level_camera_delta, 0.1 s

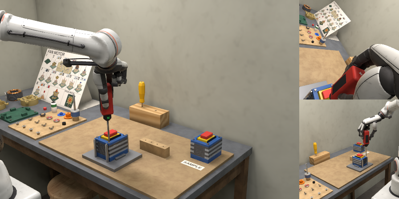R -160 426 1230, 1 98 22, -4 -21 98, 38, tips 23 37 176, 35 93 178, 9 99 177, -14 61 80, -31 59 72. Base. Camera 1496, -1 33 94, 100 2 0

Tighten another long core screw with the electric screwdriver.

R500506500500500500484t507547482i495474491m500479492r500500500l501500501
